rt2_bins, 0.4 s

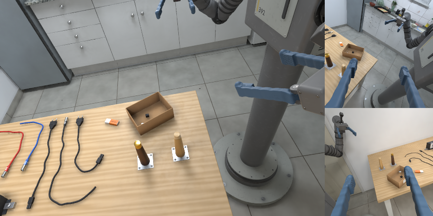R 356 -239 313, 32 91 -25, 94 -34 -4, 124. L 310 283 383, 17 -87 -46, -95 -28 16, 107. Camera 562 579 699, -6 -67 -74, -96 25 -15

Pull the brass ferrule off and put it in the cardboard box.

0 128 128 128 128 128 128 0 189 108 96 155 142 179 81
